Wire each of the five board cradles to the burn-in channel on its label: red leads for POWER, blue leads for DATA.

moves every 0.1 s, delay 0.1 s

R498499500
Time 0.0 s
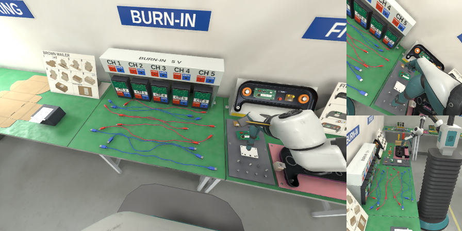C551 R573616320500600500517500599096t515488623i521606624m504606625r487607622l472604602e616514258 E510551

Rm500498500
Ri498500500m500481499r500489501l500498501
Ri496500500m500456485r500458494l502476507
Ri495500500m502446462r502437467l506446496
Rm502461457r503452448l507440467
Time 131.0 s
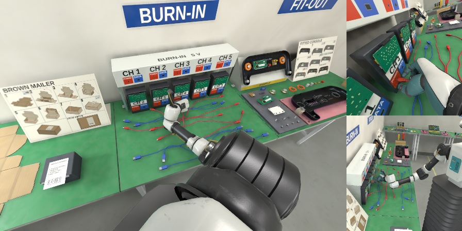C549 R516664418473558577594500534012t514529624i515566626m506544571r490540563l478540558e545628305 E451549

R500500498509502504500t501500500m500500502r500500502l500500501
R500500498506501502500m500500502r500500502l500500501
R500499499503500501500
R500498499m500500502
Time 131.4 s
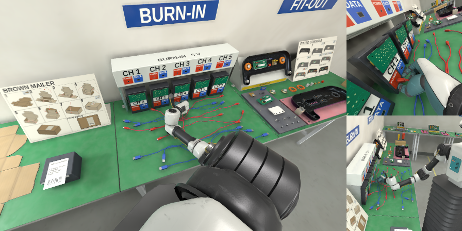C549 R516664418473550582595500532011t515528624i515566626m507544573r490540566l478540559e545628303 E451549

Ri500499500l501499501
hold
R500498499
R502499497
R503499497t500505500i501493500
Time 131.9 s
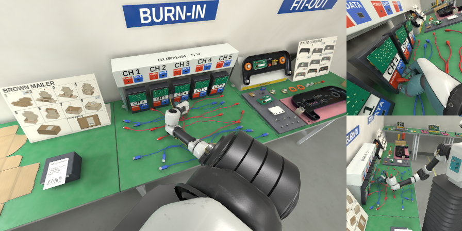C549 R516664417472550582595500532011t515528624i515565626m507544575r490540566l479539560e546628303 E451549

R503499497
Rt500504500i501493500
R500499498t500504500i501493500
Rt500504500i501493499
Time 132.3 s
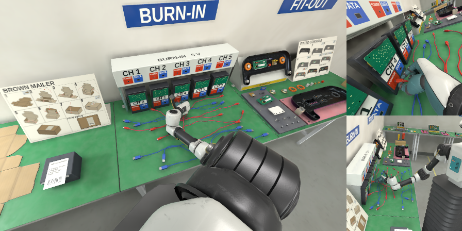C549 R517664417472550582595500532003t515533624i516558627m507544575r490540566l479539560e547628303 E451549

Rt500504499i501493498
Rt501514496i502484495m500500497r500500498l500500498
Rt502522492i504477490r500500497l500500497
Rt502525490i505474488m500500497r500500497
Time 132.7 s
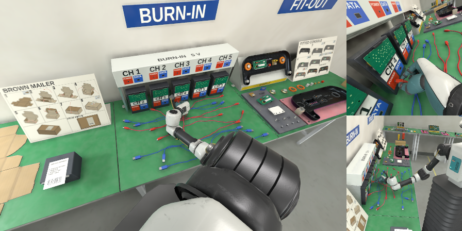C549 R517664417472550582595500532001t515534625i516555626m507544572r490540564l479539558e547628303 E451549

Ri505474488m500500497r500500497l501501497
Rm500500497r500500497
Rm500500497r500500497l501501498
Rt503526489i505473487m500500497r500500497l500500498
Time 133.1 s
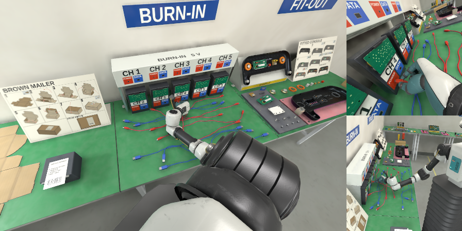C549 R517664417472550582595500532000t515534624i516555626m507544568r490540560l479540554e547628303 E451549

R499498501t503530487i506469484m500500497l500500498
R498498502i506468484m500500497r500501497l500500498
R497498504t503531486m500500497l500501498
R496498505i506468483
R496498506m500501498r499501499
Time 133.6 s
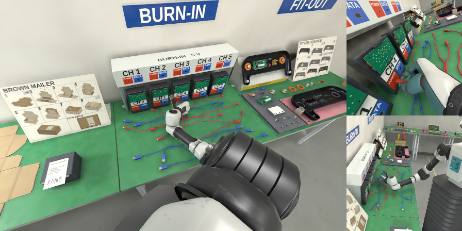C549 R517664417473550582595500532000t514535624i516555626m507544564r491541557l479541552e546628304 E451549

R495498507
R495498507
Rt506530487r500502499l500501499
hold
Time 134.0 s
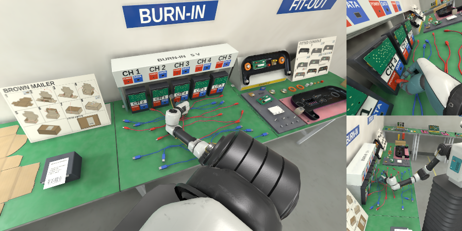C549 R517664418473550582595500531000t512536624i516556626m507545563r490542556l479541551e545628305 E451549

hold
R494498506
R492498507
R491498507
R491497507
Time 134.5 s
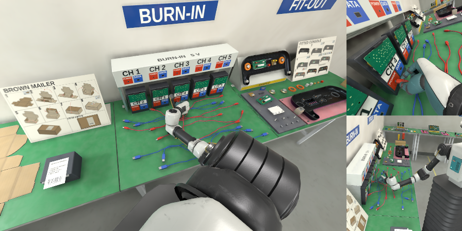C549 R516664419473550582595500531000t512536624i516556626m507545563r490543556l478542551e544628305 E451549

R491497508
hold
hold
R491497508t507530487i507466483
R490496508
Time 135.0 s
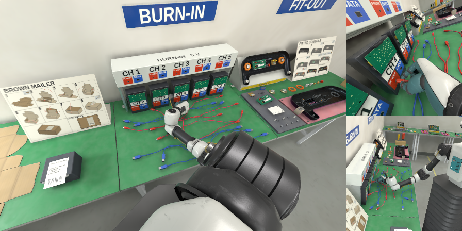C549 R516664419474551582595500531000t512537624i516556627m507545563r490543556l478542551e543628305 E451549

R489496507t507530486i507465482
R489495508
hold
hold
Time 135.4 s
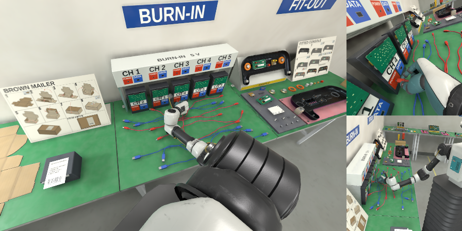C549 R515664419474551582595500530000t511538623i516558627m507545563r490543556l478542551e543628305 E451549

hold
hold
hold
R494498504t506526489i507467484m500500501r500500501l500500501
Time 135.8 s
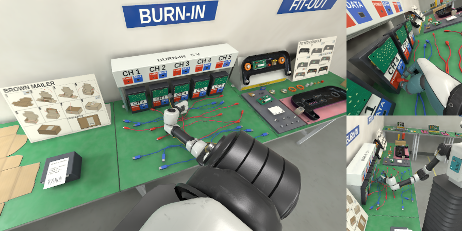C549 R515664419474551582595500531000t512538624i516558627m507545563r490543556l478542551e542628305 E451549

R496498502t504513495i503482492m500501503r500499502l501499503
R497498500t503497500i500502499m500497507r500498505l501498507
R498497498t502491501i499508499m500498509r500498508l501498507
R500495495t502491501i499508499
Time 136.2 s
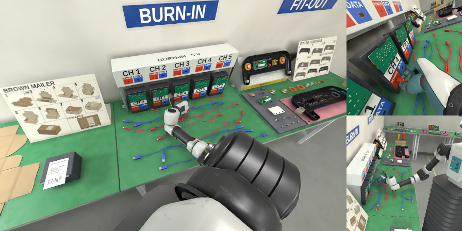C549 R515664418473550582595500532003t514534624i515561626m507543570r490541561l479540557e544628304 E451549

R502491490i500506499m499501504r500499505l500499503
R504485482499498499500t500498500i500502500r500500502
R503478475498496498500m500500501r500500501
R498474466495492497500i500499500
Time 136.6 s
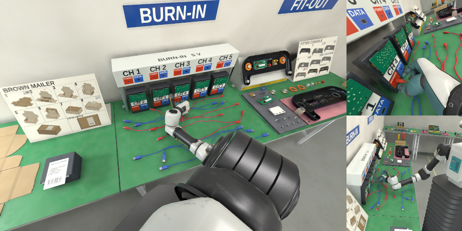C549 R516659412471551581594499534012t515528624i515566626m506544574r490540566l479539560e552628300 E451549

R490473460493488496500
R478478460492486495500
R468486465492485494500
R459498476491484494500
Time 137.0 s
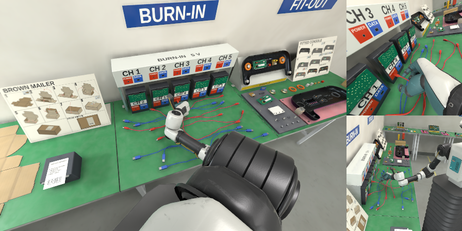C549 R509651397462561569587498550012t515528624i515566625m506544574r490540566l479539560e559629293 E451549

R455507489491484494500
R455516504491484494500
R458522515492485494500
R465524522493487495500
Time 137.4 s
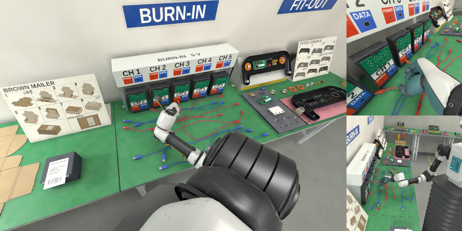C549 R492657396454572552574498568012t515528624i515566625m506544574r490540566l479539560e547633293 E451549

R473522524494490496500
R481517521496493498500
R488512516
R495505508
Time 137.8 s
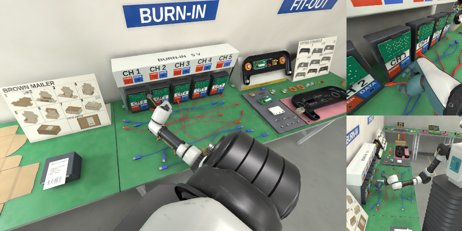C549 R483665404452577542566500575012t515528624i515566625m506544574r490540566l479539560e537632299 E451549

R499501502500500500500
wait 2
R500498499
hold
R498499500t500503500i500498500
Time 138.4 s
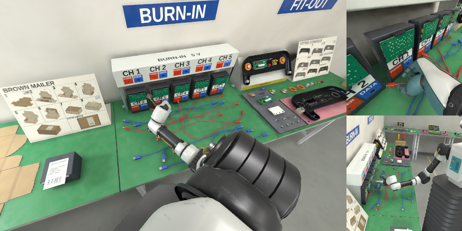C549 R483666405452577542566500575012t515528624i515566625m506544574r490540566l479539560e536631299 E451549

R495501500500499500500t501507498i501494498m500500499r500500499l500500499
R493504500500498500500t500502500i500498500m499500500r499500500
R492507501500497500500t500505499i500495499m500500499r500500499
R492509501t501508498i501492498m500500497r500500497l501500497
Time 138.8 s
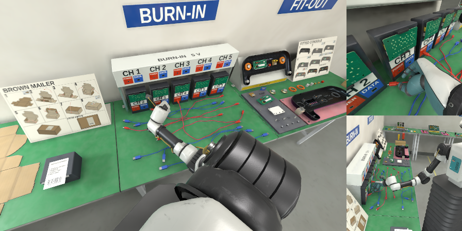C549 R480668405451577541564500577005t515533624i516562625m506543574r490540565l478539559e534631300 E451549

R493508501t499500500i499500500m500500501r500500501l501500500
R495506501t500502500i500498500m500500501r500500501l500501500
R498504501t499497501i499503501m500500502r500500502l500500502
R499501500t500503499i500497499m500500499r500500499l500500499
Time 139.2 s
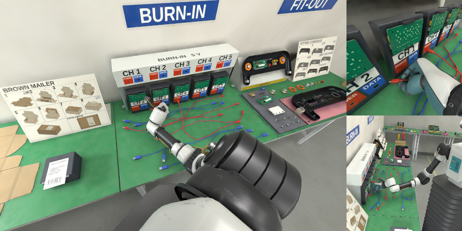C549 R478671406451577541564500577000t515536623i516558624m506543574r490540565l479539559e531631300 E451549

Rt500496501i500503501m500500501r500500501l500500501
hold
Rt500501501i500499501
hold
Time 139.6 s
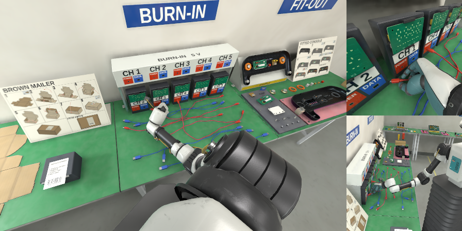C549 R478672406450577541564500577003t515534624i516560625m506543574r490540566l478539560e531631300 E451549

R500499499t500505500i500496500
Rt499505500i500496500
Ri500495500
Rt499506500i500500499
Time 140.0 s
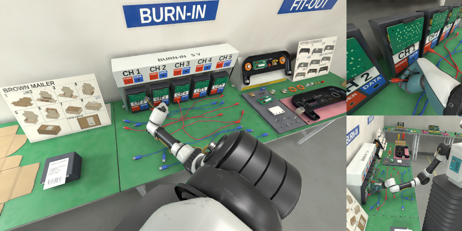C549 R478672406450577541564500577000t516537625i516556626m506543574r490540566l478539560e531631300 E451549

Rt500506498i501494498m500500499r500500499
Rt500512496i502489497m500500497r500500497l501500498
Rt501515494i503484495
Rm500500497r500500497l501500497
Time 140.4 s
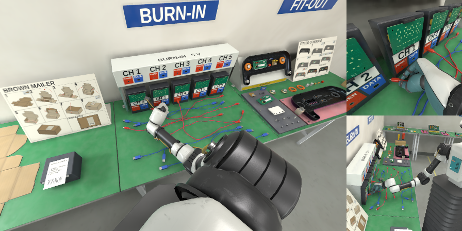C549 R478672406450577541564500577000t516538625i517554626m506543572r490540564l479539558e531631300 E451549

Rm500500497r500500497
Rm500500497r500500497l501500498
Rm500500497r500500497l500500498
hold
Rm500500497r500501497l500500498
hold
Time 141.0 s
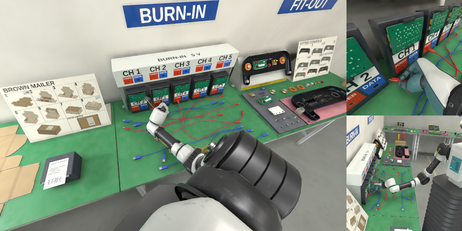C549 R478672406450577541564500577000t517538625i517554626m506544566r490541559l479539554e531631300 E451549

Rm500500497r500501498l500501498
hold
R500498499
R502498497m500501499r499501499l500501499
R505498495t499512496i500490496
R508498493t499508498i500494498r500502499
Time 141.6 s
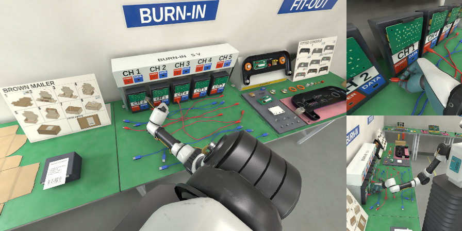C549 R479672405450577541564500577000t516538625i517554626m506544563r490542557l478541552e532632299 E451549

R510498490m500500501r500501501l501500500
R511498488m500500502l501500501
R511498488r500499502
R510499489
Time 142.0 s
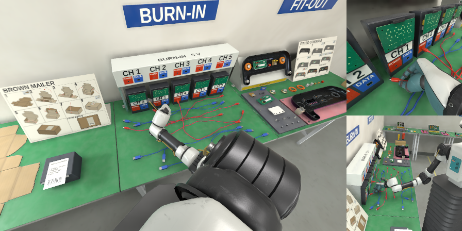C549 R483672401451577541564500577000t516538625i516555626m506544565r490542558l479541552e538632296 E451549

R507499490
R505499492
R503499494t500507498i501494498m500500501r500500501l501500501
R502499497t500500499i500500499m500500502r500499503l500500502
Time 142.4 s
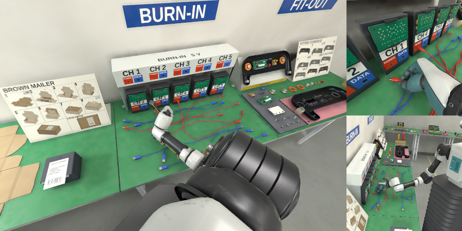C549 R486672398450577541564500577000t516538625i516555626m506544565r490542559l479541553e541633294 E451549

Rt499493499i499508499m500498505r500500504l500500504
Rt499491499i499510499m500500504r500499503l499499504
Rt499491500i499509500m500500502r500500502l500499502
Rt499492500i499504500m500500502r500500502l500500502
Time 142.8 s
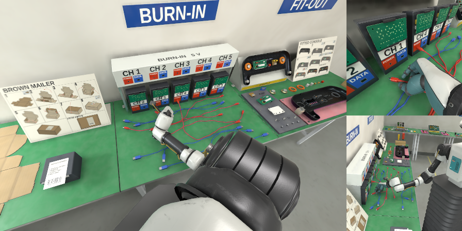C549 R486672398450577541564500577008t516531624i516564625m507544570r490541563l478540557e541633294 E451549

Rt499494500m500500502r500500502l500500501
Rm500500502r500500502
Rm500500502l500499501
R499497499m500500502r500499501l501499502
R499495500t500505499i501496499m500500501r500499500l501499500
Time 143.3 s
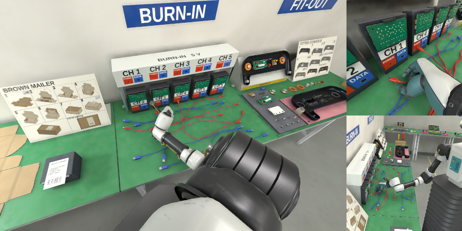C549 R486672398450577541564500577013t515526624i515565625m507543573r490541565l478540559e541633294 E451549

R498492501t500509499i501494499m500500497r500500497l501500497
R498492501t501509499i501493499l501500497
R498494500t500498501i499502501m499500502r500500502l500500501
Ri499505501m499500502r500500502l500500502
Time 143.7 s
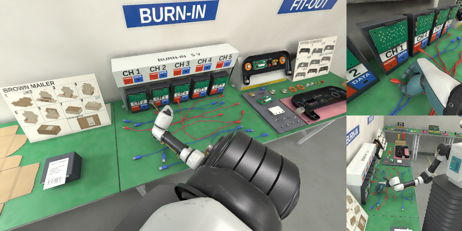C549 R486670399450577541564500577002t515534623i516559624m507543571r490540563l479539557e541633295 E451549

Ri499505501m500500502r500500502
Rm500500501l500500501
R499499499
R496499501501501500500
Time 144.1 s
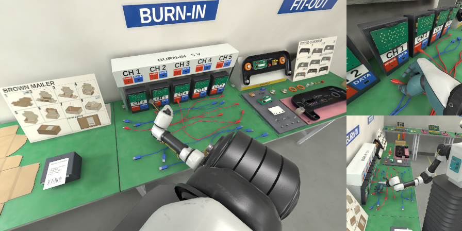C549 R485670399450577541564500577011t515528624i515565625m506543574r490540566l479539559e541633295 E451549

R491499502501502500500
R489501503
R490504503500502500500t500505500i500496500
R494505502
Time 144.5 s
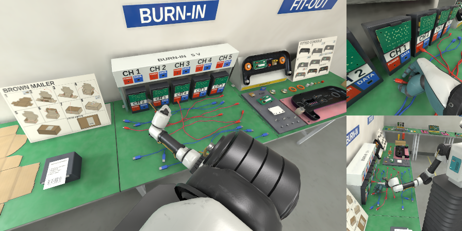C549 R482671400451576542566500576009t515529624i515564625m506543574r490540566l479539559e536633295 E451549

R497504501t500505500i500495500
Rt500504500i501495500
Rt500504500i501495500
Rt500505500i501495500
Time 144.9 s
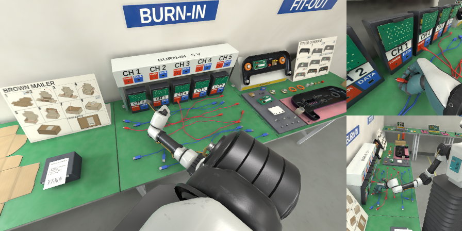C549 R481672401452576543566500575002t516534625i516559626m506543574r490540566l479539559e534633296 E451549

R500500499t499504499i500496499
Rt500510496i501490496m500500498r500500498l500500498
Rt501517493i503484493m500500497r500500497
Rt501518493m500500497l501500497
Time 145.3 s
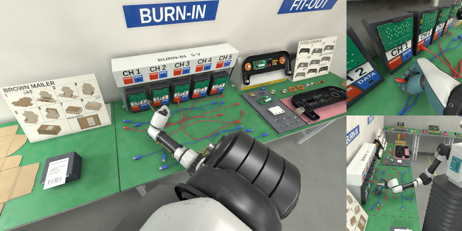C549 R481672401451576543566500575001t516534624i516556625m506544572r490540564l478539558e535633296 E451549

R501495497500501499500t501519494m500500497r500500497
R502488494500503499500t501517494i502485494m500500497r500500497l501501498
R503477489500507500500t501514496i501486495m500500497l500501498
R503469484500513500500t501509498i500491497m500500497r500500497l500500498
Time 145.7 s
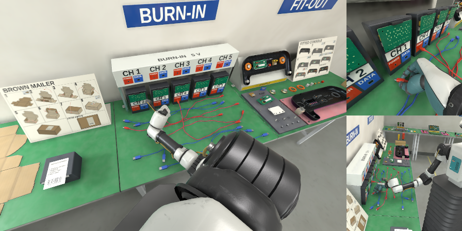C549 R482668399454577545569500572000t515536624i517557625m506544568r491540561l479540555e535633294 E451549

R505465482500520500500t501507498i501493497m500500497l500500498
R508464483500524500500t501509497i501491497m500500497r500501497l500501498
R507477493500525500500t502511496i502489496m500500497l500501498
R502500508500523500500t502513496i502487496m500501498
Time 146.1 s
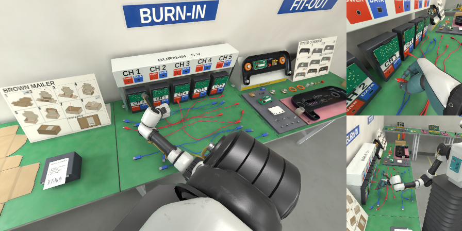C549 R486656394468577556587500549000t515535624i516557625m506544565r491541557l479541552e528634293 E451549

R497516519500518500500t502514495i503486495m500501498r499501499l500501499
R495519521500512500500t501509497i501491497l500501499
R496512515501506500500t501507498i500493497r499502499
hold
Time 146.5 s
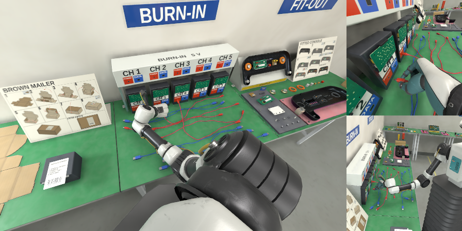C549 R485663401479577561595500532001t515535624i516557625m506545563r490542556l478542551e518630299 E451549

hold
R500497498500500500500
Rm500500501
hold
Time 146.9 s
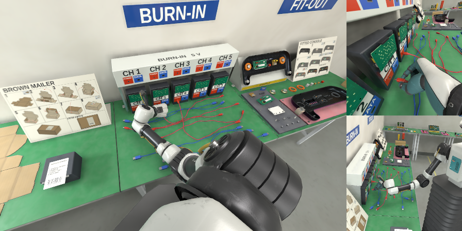C549 R485663401480577561595500532001t515535624i516558625m506545563r490543556l478542551e517630299 E451549

hold
R499499500503502501500
R498499502505504502500
R498500502506505502500
R498500503506505502500
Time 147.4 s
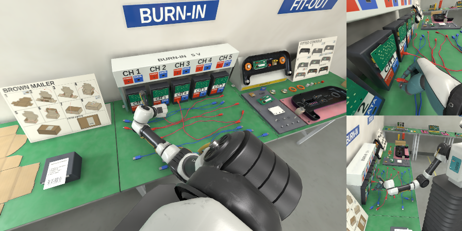C549 R484663402481574565596500529001t515535624i516558625m506545564r490543556l478542551e516630300 E451549

R498500504504503501500
R498498505
R498498506501500500500
R497498506
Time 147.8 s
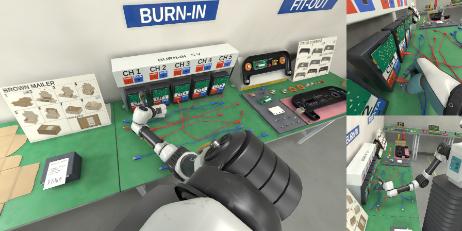C549 R484664405482570569597500525001t515535624i516558625m506545564r490543556l478542551e514629301 E451549

R497498506500503500500
R496498505500505500500
Rt503509497i501490497
Rt505511497i502489496m500500499
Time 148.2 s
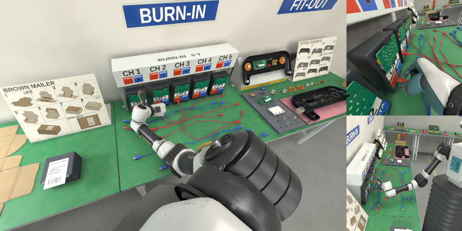C549 R483664407485570570598500521001t514536624i516558625m506545564r490543556l478542551e510627304 E451549

Rt505512497i502487496
R499498503t505513496i503485495
Rt505515495i503483494
hold
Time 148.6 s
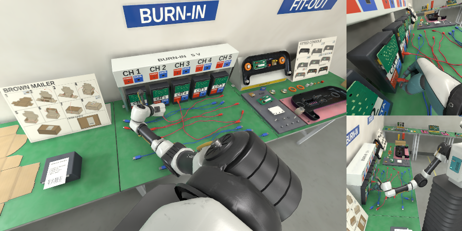C549 R483664407485570570598500521000t514536624i516558625m506545563r490543556l478542551e510627304 E451549

Rt505515495
R497498503500502500500t506523491i504476489
R494498505500505500500t507524490i505474488
R492498506501506501500t507525490
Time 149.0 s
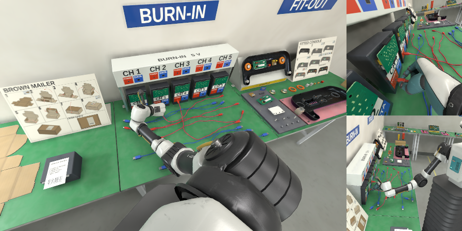C549 R482664407487571570598500519000t514537624i517557625m506545563r490543556l478542551e508626305 E451549

R492498507501503501500
R493497508t507524490
R494497509
R494497509t504524489
